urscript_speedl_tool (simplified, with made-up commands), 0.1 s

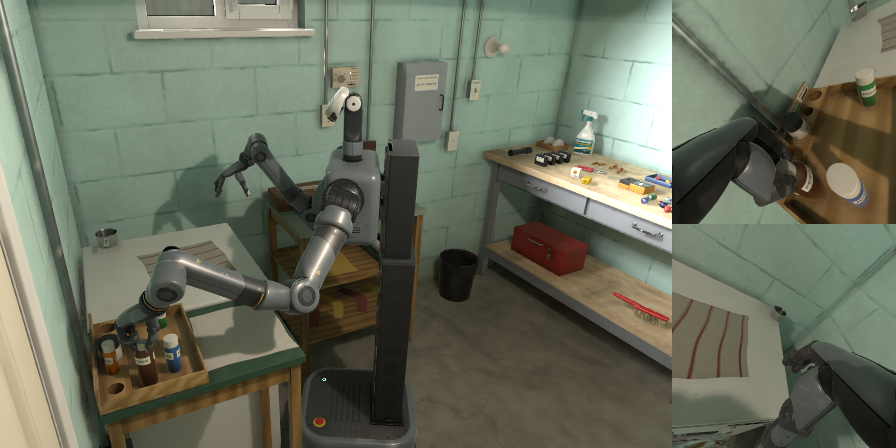R -393 695 1818, 0 100 0, -100 0 6, 96, tips 17 -13 122, 29 106 123, 6 107 125, -18 107 121. L -456 759 969, 0 100 1, 98 0 -20, 16, tips 17 -30 123, 25 -63 124, 6 -62 124, -13 -40 65. Base. Camera 886, 1 41 91, 100 -1 0

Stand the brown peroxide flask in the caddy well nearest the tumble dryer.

right: speedl(in_tool([0.000, 0.000, 0.000, 0.00, 0.00, 0.00]), a=5)
right: rq_move(0)
right: set_thumb([0.000, 0.000, 0.000])
right: set_index([0.000, 0.000, 0.000])
right: set_middle([0.000, 0.000, 0.000])
right: set_ring([0.000, 0.000, 0.000])
left: speedl(in_tool([0.000, 0.000, 0.000, 0.00, 0.00, 0.00]), a=5)
left: rq_move(255)
left: set_thumb([0.001, -0.020, -0.010])
left: set_index([0.000, 0.020, -0.012])
left: set_middle([0.000, 0.024, -0.012])
left: set_ring([0.000, -0.001, -0.018])
set_base([0.000, 0.000, 0.00])
